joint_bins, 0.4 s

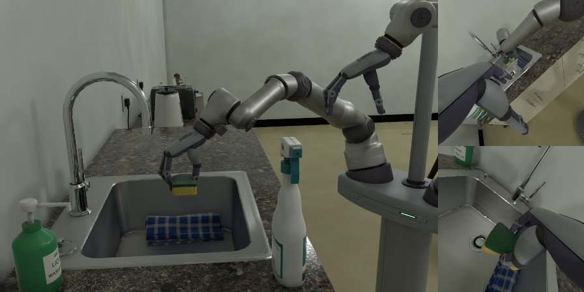R joints -10 55 56 -54 43 62, 773 -222 949, 10 5 -99, 91 -42 7, 40, tips 17 17 137, 25 74 139, 6 72 138, -13 70 135. L joints -35 9 91 -11 55 -9, 439 85 1158, 0 0 -100, -72 69 0, 106, tips 17 12 136, 28 -115 137, 5 -116 138, -18 -116 134. Camera 1336 766 1387, -55 -78 -28, -81 58 -3

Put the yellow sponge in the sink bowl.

138 148 128 129 97 130 60 128 128 128 128 128 128 128 128 128 128 128 128 128 128 128 128 128 128 255 128 128 128 128 128 128 128 128 128 128 128 128
